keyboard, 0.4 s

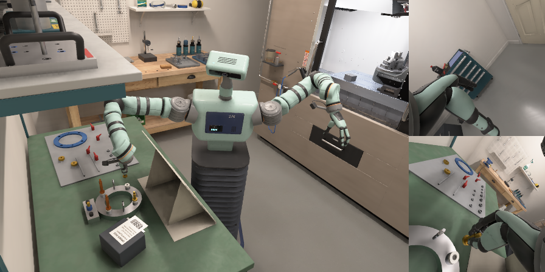R -320 780 998, 0 100 0, -25 0 97, 2, tips 13 33 104, 21 47 105, 5 48 105. L 580 578 1019, 0 100 0, -43 0 90, 81, tips 13 10 103, 18 -89 104, 3 -90 105. Base. Camera 882, 2 50 87, 100 -5 0

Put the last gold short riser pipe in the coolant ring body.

R> d12 f12 s22 x2
